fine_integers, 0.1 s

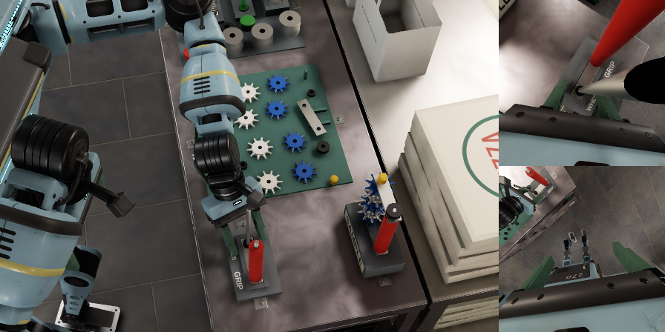R 336 -145 403, 0 0 -100, 0 -100 0, 110. L 532 53 28, 36 -40 -84, -74 -67 0, 53. Base. Camera 659 -548 1334, -10 51 -86, 98 21 0
33573,-14475,40316,-31373,15,-13,11000,53185,5338,2802,25740,-11510,7504,5331,0,0,0

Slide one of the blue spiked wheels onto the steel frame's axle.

33593,-14475,40316,-31372,17,-13,11000,53274,5338,2888,25744,-11499,7508,6791,5,-2,1
